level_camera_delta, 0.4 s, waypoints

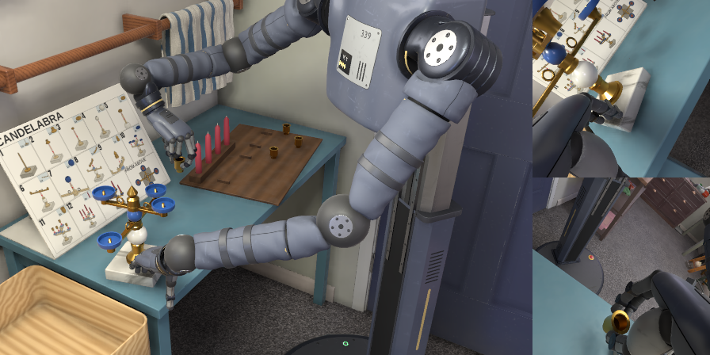R -195 674 1264, 0 100 0, 88 0 -47, 20, tips 15 29 124, 24 64 125, 6 63 125, -10 42 56, -22 41 51. L -214 849 1003, -18 98 9, 51 17 -84, 96, tips 15 12 123, 21 -99 126, 4 -106 125, -13 -107 122, -28 -104 102. Base. Camera 882, 1 49 87, 100 -3 0

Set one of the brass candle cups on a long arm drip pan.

R451491445500497500485t501513497i499494498m500493498r500500501l500500500 L502504498499500499499t500500500i500507501m500500501 B500500500
